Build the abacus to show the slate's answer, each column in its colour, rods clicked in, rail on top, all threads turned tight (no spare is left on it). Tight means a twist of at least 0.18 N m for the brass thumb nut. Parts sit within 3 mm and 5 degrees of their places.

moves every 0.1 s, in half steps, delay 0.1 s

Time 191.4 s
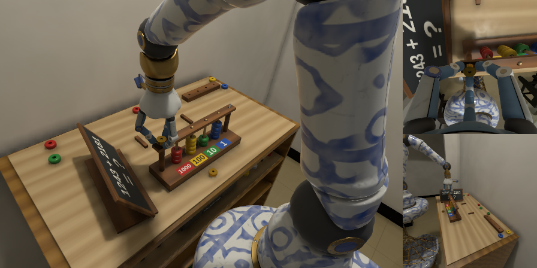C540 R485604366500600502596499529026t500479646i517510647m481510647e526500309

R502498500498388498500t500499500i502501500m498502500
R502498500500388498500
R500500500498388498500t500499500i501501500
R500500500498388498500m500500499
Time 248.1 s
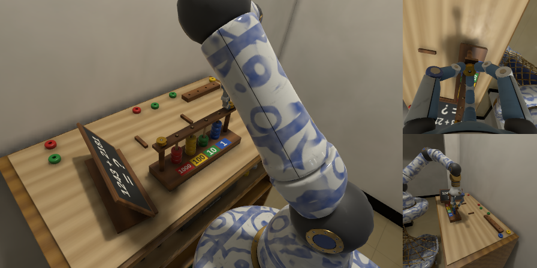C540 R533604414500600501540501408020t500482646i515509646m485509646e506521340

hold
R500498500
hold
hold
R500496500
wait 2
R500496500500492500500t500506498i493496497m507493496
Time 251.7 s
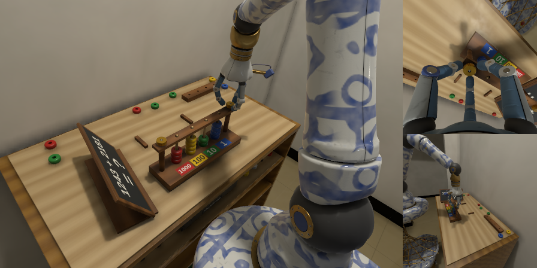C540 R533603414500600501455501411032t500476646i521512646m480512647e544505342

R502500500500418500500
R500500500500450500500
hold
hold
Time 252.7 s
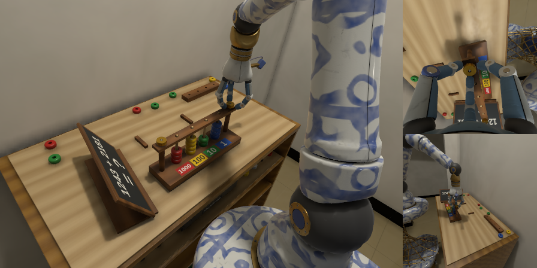C540 R533603414500600501503501400032t500476646i521512646m480512647e546505343

hold
R500500500500506500500t500504500i496498500m505497500
R500502500500514500500
R500502500500526500500t500504500i496498500m505497499
R500500500500542500500t500505500i496497500m503498499
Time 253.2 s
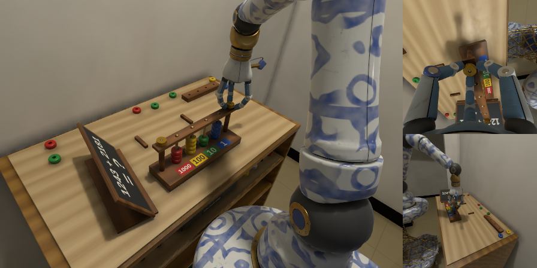C540 R533604414500600501498501400026t500479646i518511646m483510647e546505343

R500500500500572500500t500501500i500499500m501499499
R502500500500596500500t500504498i495497497m506496497
R500500500500606500500t500507496i490495495m511493495
R500500500500610500500t500511495i487493493m514491492
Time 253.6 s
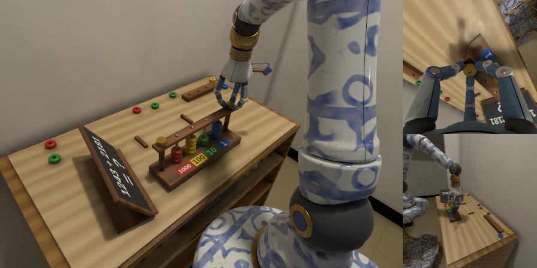C540 R533604414500600501449501414022t500480647i517509646m484510647e544505343

R500498500500610500500t500512495i486493493m515490492
R502498500500610500500t500512494i485493492m515490491
R502498498500610500500
R500498498500610500500
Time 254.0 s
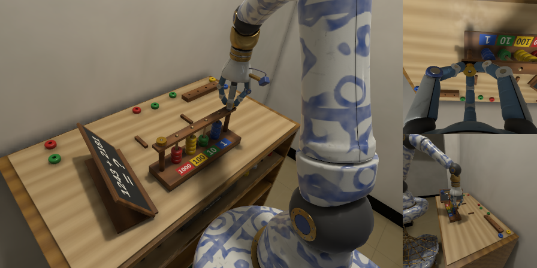C540 R533604414500600501400500490020t500482646i516509646m485509646e539506342

R500498498500608500500t500511495m515489491e472504496
R500498498500610500500
R500498498500610500500
R502498500500608500500
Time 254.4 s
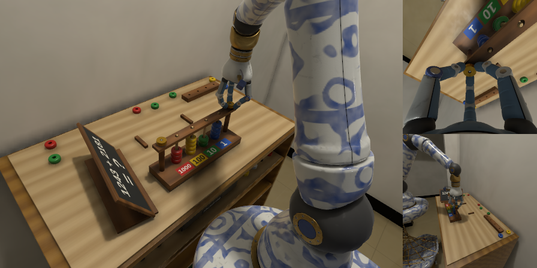C540 R533604414500600501419499559020t500482646i515509645m485509646e535507341

R502498500500610500500
R500496498500610500500
R500496498500608500500
R500498498502610500500
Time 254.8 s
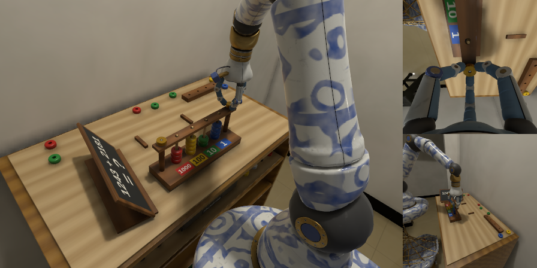C540 R533604414500600501488499599020t500482646i515509646m485509646e530508340

R500496498502610500500
R500496500500610502500e467512497
R500498500500608502500
R500496498502608500500
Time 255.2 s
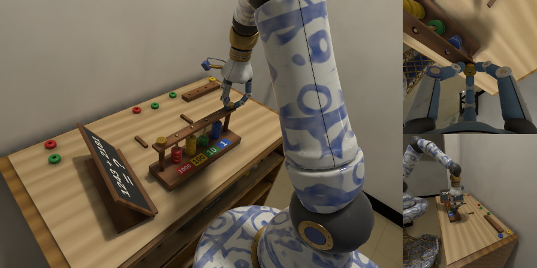C540 R533604414500600501573500568020t500482646i515509646m485509646e522511340

R500496500502608500500
R500496500502610500500
R500496500502610500500
R500496500500610500500
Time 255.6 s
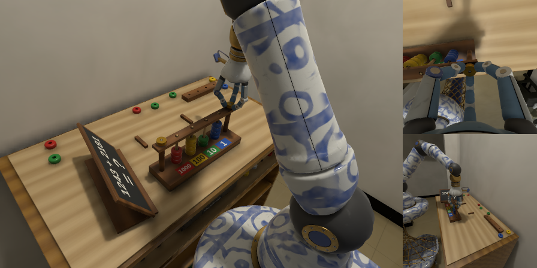C540 R533604414500600501600500492020t500482646i515509646m485509646e515515339

R500496500502608502500e461528500
R500496500502606502500
R500496500502596500500
R500496500500580500500
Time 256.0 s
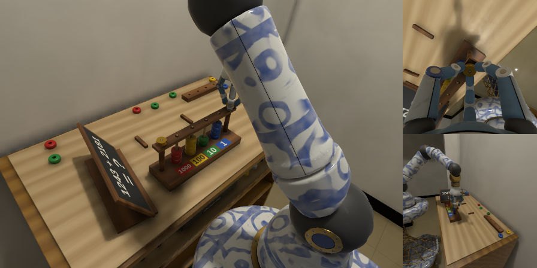C540 R533604414500600501569501428020t500482646i515509646m485509646e509519339

R500496500500548500500
hold
hold
R500496500500500500500
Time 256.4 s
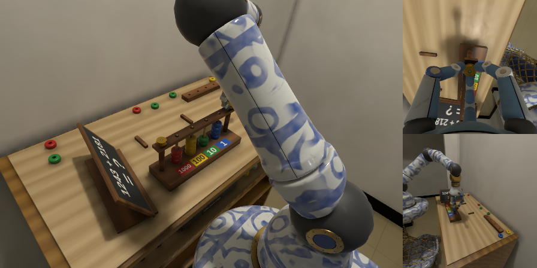C540 R533604414500600501537501407020t500482646i515509646m485509646e505522340

hold
Rt500509496i489494495m512493494
R500496500500492500500t500503498i496498498m504497498
R500496500500478500500t500499500i501500500m499500500
R500496500500442500500t500499500i501500500m499500500
R500498500500406498500t500498500i501500500m499501500
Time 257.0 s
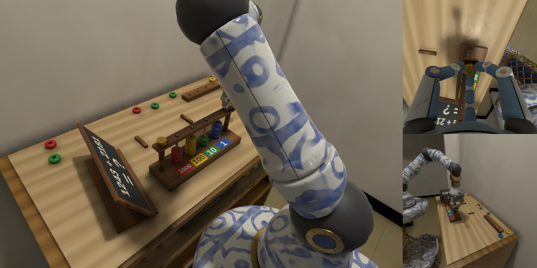C540 R533604414500600501544501410022t500481646i516510646m483509647e506522340

R502500500500392498500t500498500i502500500m499502500e532474497
R500500498498388500500t500497500i502501499m499502499
R500500500498388500500t500499500
R502498500500388500500t500499500m498501500
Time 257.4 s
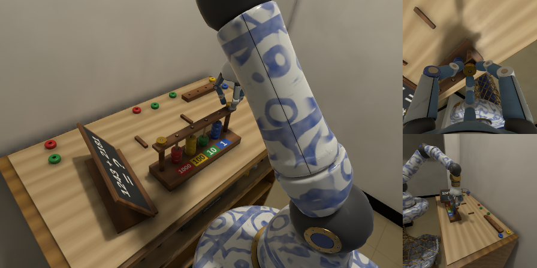C540 R533604414500600501594500466027t500478646i518511646m482511647e513516339

R500498500500388500500i501500500
R500500500498388498500t500499500i501500501e529484502
R500500500498390498500i501500501
R500500500498388500500m499500500
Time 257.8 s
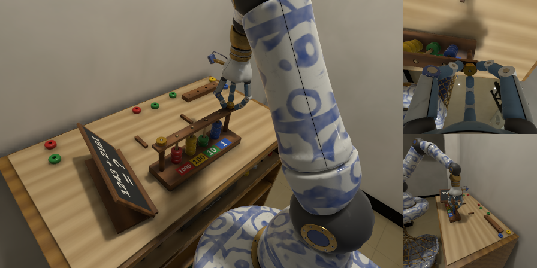C540 R533604414500600501587499549030t500477646i520512646m480512646e521511340

R502500500498388500500i501500500
R500500500500388500500
R500500500500388500500
R500498500498388500500e521494502
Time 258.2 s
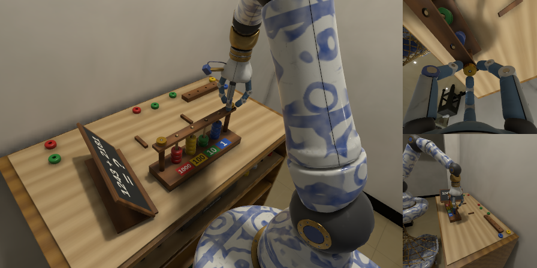C540 R533604414500600501510499599031t500477646i521512646m480512646e530508340

R500500500498388500500
R500500500500388500500
R500500500500388500500
R500500498498388500500
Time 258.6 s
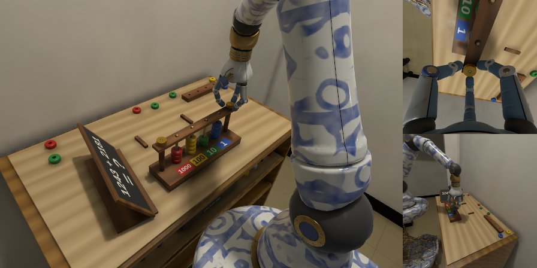C540 R533604414500600501440499580031t500477646i521512646m480512646e534507341

R500500500498388500500
R500498500500388500500
R500500500500388500500
R500500500500388500500
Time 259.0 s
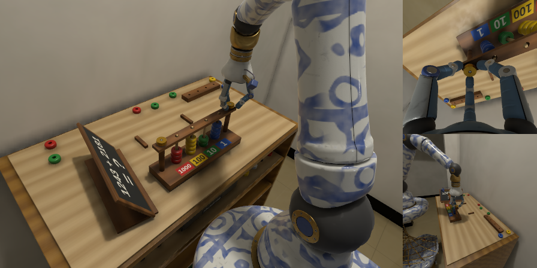C540 R533604414500600501400500507031t500477646i521512646m480512646e539506342

R500500500500388500500e513498501
R500500500500388500500
R500500500500388500500
R502500500500390500500
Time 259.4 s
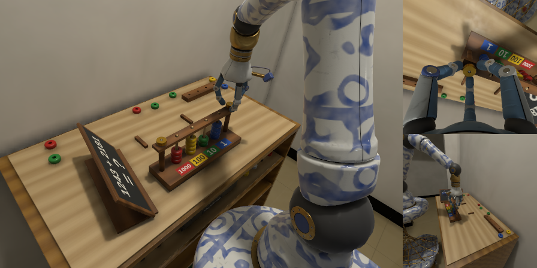C540 R533604414500600501429501430031t500477646i521512646m480512646e543506343

R500498500500398500500
R500498500500416500500
R500500500500450500500
hold
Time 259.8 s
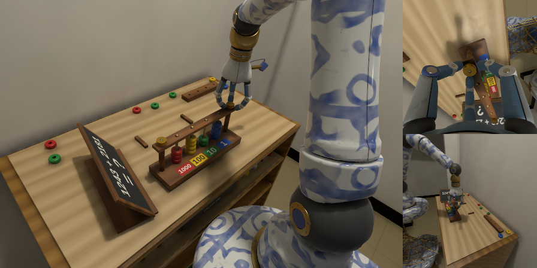C540 R533604414500600501500501400031t500477646i521512646m480512646e547505343

hold
hold
R500498500500506500500t500504500i496498500m504498500
R500498500500514500500
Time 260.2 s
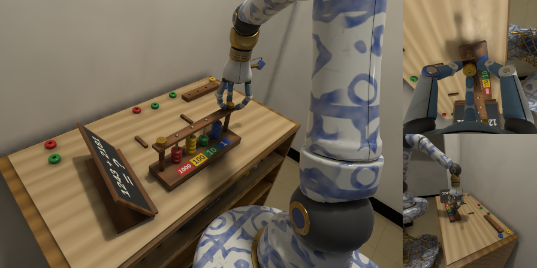C540 R533604414500600501503501400031t500477646i521512646m480511646e547505343

R500498500500528500500t500504500m504498500
R500500500500544500500i496498500m504498500
R500500498500572500500t500501500i499500500m501499500
R500500498500596500500t500505498i494497497m506496497
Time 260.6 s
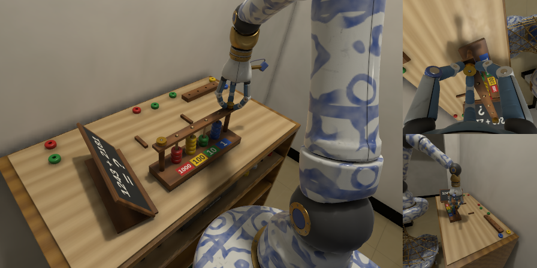C540 R533604414500600501475501403023t500480647i517509647m484510647e545505343

R500500500500608500500t500510495i488494493m512492493
R500500500500612500500t500513494i485492492m515490491
R500500500500610500500e474502495
R500498500500610500500
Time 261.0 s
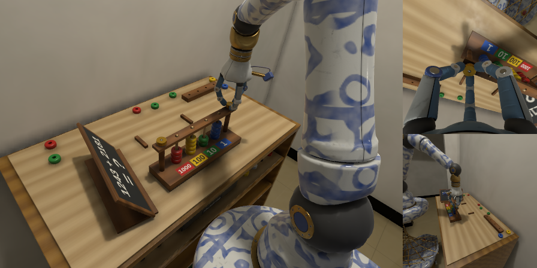C540 R533604414500600501418500442020t500481646i515509645m485509646e543505342

R500498500500608500500i487492493
R502498500500610500500
R502498498500610500500
R500498498500610500500
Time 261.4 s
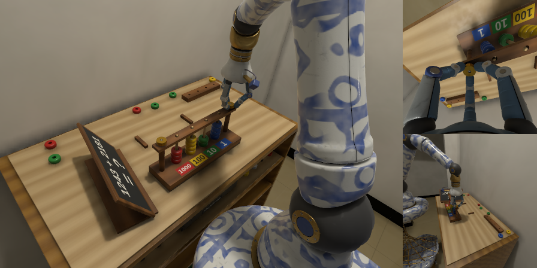C540 R533604414500600501402499522020t500481646i515509645m485509646e538506342

R500498498500610500500
R500498498500610500500
R500498498500610500500
R500498498500610500500
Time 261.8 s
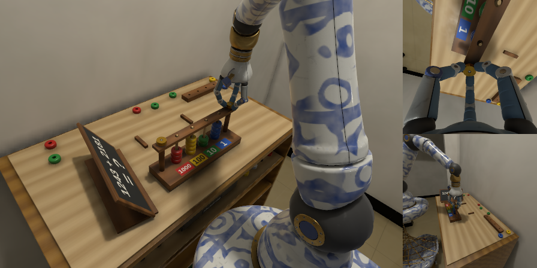C540 R533604414500600501451499587020t500482646i515509645m485509646e533507341

R500498498500610500500e468508494
R500498498502610500500
R500498498502610500500
R500498498500606500500
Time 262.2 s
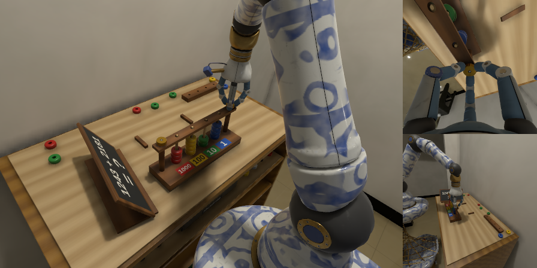C540 R533604414500600501541499591020t500482646i516509646m485509646e525509340

R500498498500588500500
R500498498502570500500m513488492
R500498498502560500500t500509496i488494494m510489493
R500498500500558502500t500511495i486493493m511488492
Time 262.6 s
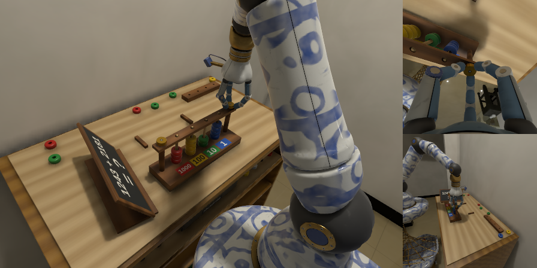C540 R533604414500600501587499550020t500482646i517508646m486510646e521511339

R500498500500558502500i485493492m512488492
R500498500500560500500
R498496500500558500500i484495492m511487492e475514497
R498498500500558500500m510485492
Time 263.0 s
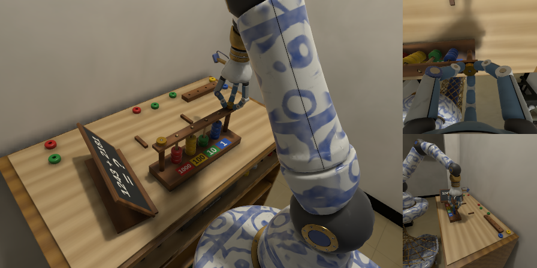C540 R533604414500600501599500513021t500481646i517507646m487511646e518513340

R498498498502558500500
R500498500502558500500i483498493m510484492
R500498500500560500500
R500498500500560500500i481500493m509483492
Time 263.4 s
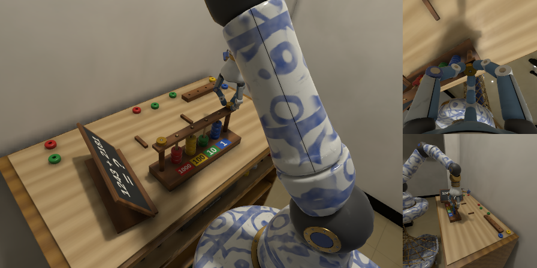C540 R533604414500600501595500470020t500482646i518505645m487511646e514516339

R502498500502558500500
R502498500502560500500i481502492m509482492
R500498498500560500500m509480491
R498498498500556502500i482504493m508480491
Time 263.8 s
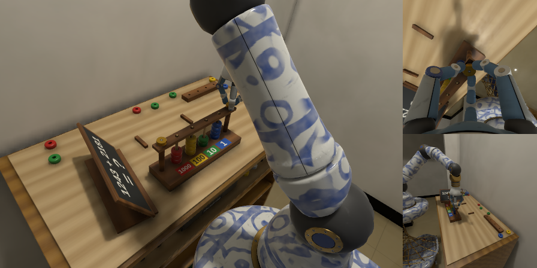C540 R533604414500600501573501432020t500482646i517504645m486512646e510518339

R500498500500534500500
R500500500500512500500i481499492m511486492
Rm514495493
hold
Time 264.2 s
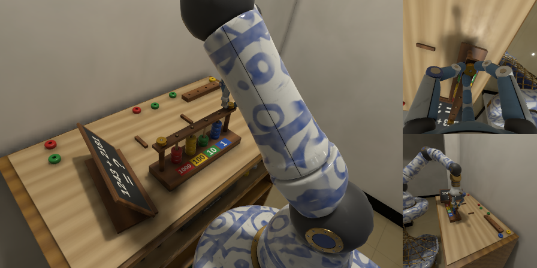C540 R532604414500600501553501415020t500483646i517508646m482502645e507520340

Rt500508496i486498494m511497495
R502498500t500502499i495499498m503498499
R502496500t500499500i500501500m499499500
R504488499t500498500i500501500m498499500
R503478495t500498500i501501500m498500500
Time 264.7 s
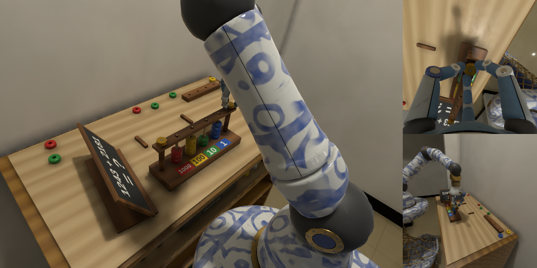C540 R533604414500600501552501415023t500481646i519509646m481503646e507520340

R504454479t500498500i502501500e504482471
R506428460t500493500i506504500m495507500e510466449
R509414447t500488501i510507500m490511501
R511414445t500485501i512508500m488513501
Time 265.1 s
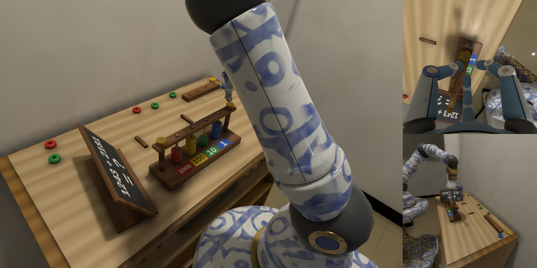C540 R534589406500600502552502415036t500473646i523512646m477508646e510513329

R509432455i509506500m491510501
R508456468t500494500m495506500
R503478485
R501492496i501501500
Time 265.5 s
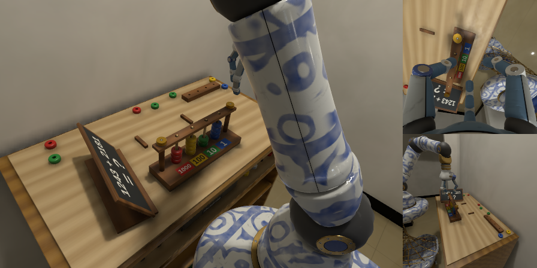C540 R536579399499600501552501415058t500463647i532518646m468518647e514508321

hold
hold
hold
Rm500501500
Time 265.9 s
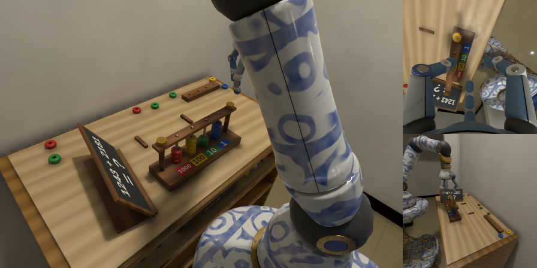C540 R536579399500600501552501415059t500462647i533519646m467518646e514508321

hold
hold
hold
hold
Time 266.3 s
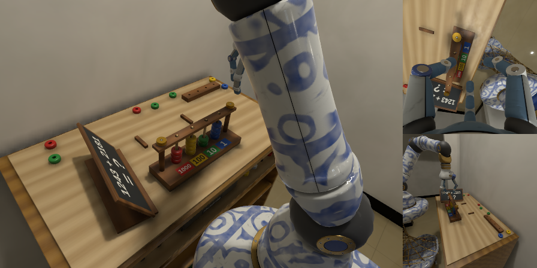C540 R536579399500600501552501415059t500462647i533519646m468519646e514508321

hold
hold
hold
hold
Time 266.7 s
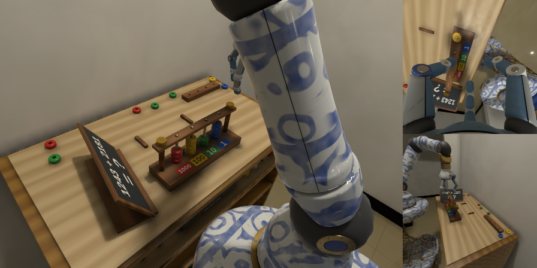C540 R536579399500600501552501415059t500462647i533519646m468519646e514508321

done
